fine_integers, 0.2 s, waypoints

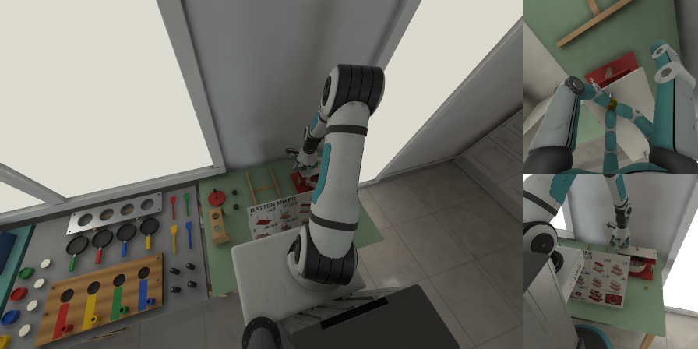R 514 -213 977, 1 -1 -100, 14 -99 1, 16, tips 0 -16 132, 89 -29 145, 10 13 132, -10 13 132, -89 -29 145. Base. Camera 11 165 1794, 54 -16 -83, -28 -96 0
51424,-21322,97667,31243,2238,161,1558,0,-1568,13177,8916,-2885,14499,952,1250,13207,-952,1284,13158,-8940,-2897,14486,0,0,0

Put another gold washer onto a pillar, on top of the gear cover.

51430,-21295,97081,31245,2237,158,117,0,-482,12284,8987,-2875,14510,373,445,12505,-300,421,12356,-8946,-2907,14478,-4,4,0
